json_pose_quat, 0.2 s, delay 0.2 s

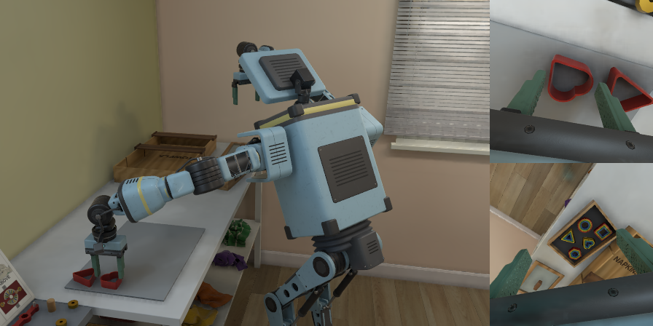R 431 20 411, 0 0 -100, 0 100 0, 110. L 85 819 48, -1 0 -100, 73 69 -1, 64. Base. Camera -1098 1235 841, 74 -58 -35, -62 -79 1
{"right": {"position": [0.431, 0.020, 0.411], "rotation": [0.001, 0.000, 1.000, 0.000], "gripper": 0.110}, "left": {"position": [0.085, 0.819, 0.048], "rotation": [0.006, -0.395, -0.919, 0.001], "gripper": 0.064}, "base": [0.000, 0.000, 0.000]}

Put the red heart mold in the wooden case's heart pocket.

{"left": {"position": [0.085, 0.819, 0.036]}}
